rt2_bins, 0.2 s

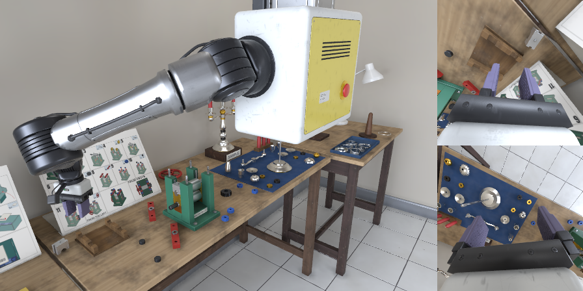R 327 -422 320, -31 -21 -93, -57 82 0, 94. L 529 385 127, 0 0 -100, 89 46 0, 39. Base. Camera -376 710 625, 64 -70 -32, -74 -67 -2

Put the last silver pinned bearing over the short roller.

0 128 128 128 128 128 128 0 142 157 109 127 129 101 148 128 128 128
